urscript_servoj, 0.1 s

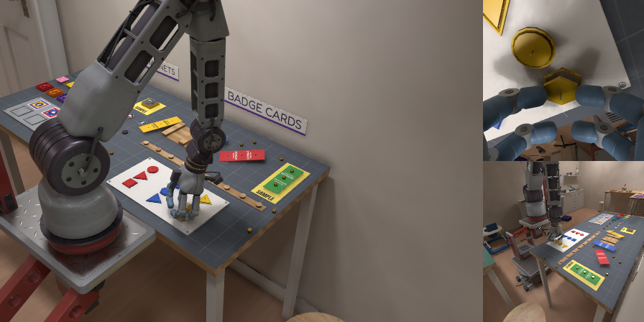R joints 16 38 142 16 20 91, 515 -45 826, -29 18 -94, -53 -85 0, 24, tips 18 -21 131, 18 18 131, -18 14 129, -18 -14 129. Torso joints 448. Base. Camera -138 -694 1657, 67 46 -58, 59 -80 5
servoj([0.2716, 0.6596, 2.4704, 0.2817, 0.3576, 1.5798])
rq_move(207)
set_thumb([0.018, -0.021, 0.131])
set_index([0.018, 0.018, 0.131])
set_middle([-0.018, 0.014, 0.129])
set_ring([-0.018, -0.014, 0.129])
set_torso([0.448])
set_base([0.000, 0.000, 0.0000])

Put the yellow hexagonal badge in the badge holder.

servoj([0.2686, 0.6634, 2.4775, 0.2900, 0.3501, 1.5692])
rq_move(237)
set_thumb([0.018, -0.019, 0.130])
set_index([0.018, 0.015, 0.129])
set_middle([-0.018, 0.014, 0.130])
set_ring([-0.018, -0.014, 0.130])
